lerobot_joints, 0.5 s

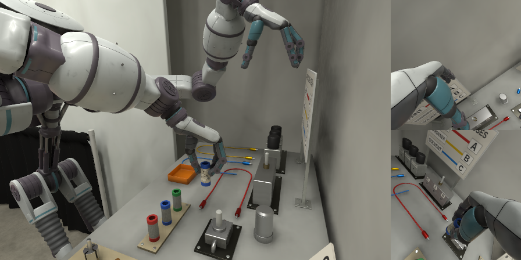R joints 139 30 -118 116 -117 51 -105, 677 45 1036, 1 0 -100, 90 43 1, 19, tips 22 37 153, 30 77 155, 6 76 154. L joints 108 32 -39 90 51 -109 35, 819 205 1334, 0 0 -100, -100 0 0, 119, tips 22 14 152, 30 -130 154, 6 -130 154. Torso joints 461. Base. Camera 940 -489 1334, -46 84 -29, 88 47 -4
{"right_j1.pos": 138.7, "right_j2.pos": 29.6, "right_j3.pos": -118.2, "right_j4.pos": 116.5, "right_j5.pos": -117.4, "right_j6.pos": 50.6, "right_j7.pos": -104.7, "right_grip.pos": 16, "right_thumb_x.pos": 21.5, "right_thumb_y.pos": 37.1, "right_thumb_z.pos": 153.1, "right_index_x.pos": 29.6, "right_index_y.pos": 76.8, "right_index_z.pos": 154.8, "right_middle_x.pos": 5.5, "right_middle_y.pos": 75.5, "right_middle_z.pos": 154.0, "left_j1.pos": 107.9, "left_j2.pos": 31.8, "left_j3.pos": -39.3, "left_j4.pos": 90.1, "left_j5.pos": 51.3, "left_j6.pos": -109.0, "left_j7.pos": 34.6, "left_grip.pos": 100, "left_thumb_x.pos": 21.5, "left_thumb_y.pos": 13.6, "left_thumb_z.pos": 151.9, "left_index_x.pos": 29.9, "left_index_y.pos": -129.6, "left_index_z.pos": 153.6, "left_middle_x.pos": 5.8, "left_middle_y.pos": -130.2, "left_middle_z.pos": 154.5, "t1.pos": 460.8, "forward.pos": 0.0, "left.pos": 0.0, "turn_left.pos": 0.0}

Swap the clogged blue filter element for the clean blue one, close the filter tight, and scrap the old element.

{"right_j1.pos": 137.7, "right_j2.pos": 21.3, "right_j3.pos": -114.7, "right_j4.pos": 122.1, "right_j5.pos": -120.0, "right_j6.pos": 52.6, "right_j7.pos": -98.7, "right_grip.pos": 3, "right_thumb_x.pos": 22.5, "right_thumb_y.pos": 55.0, "right_thumb_z.pos": 148.1, "right_index_x.pos": 29.6, "right_index_y.pos": 63.7, "right_index_z.pos": 150.8, "right_middle_x.pos": 6.3, "right_middle_y.pos": 70.9, "right_middle_z.pos": 152.1, "left_j1.pos": 107.3, "left_j2.pos": 31.9, "left_j3.pos": -39.4, "left_j4.pos": 90.3, "left_j5.pos": 51.2, "left_j6.pos": -108.7, "left_j7.pos": 34.7, "left_grip.pos": 100, "left_thumb_x.pos": 21.5, "left_thumb_y.pos": 13.6, "left_thumb_z.pos": 151.9, "left_index_x.pos": 29.9, "left_index_y.pos": -129.6, "left_index_z.pos": 153.6, "left_middle_x.pos": 5.8, "left_middle_y.pos": -130.1, "left_middle_z.pos": 154.5, "t1.pos": 463.7, "forward.pos": 0.0, "left.pos": -0.2, "turn_left.pos": 0.0}
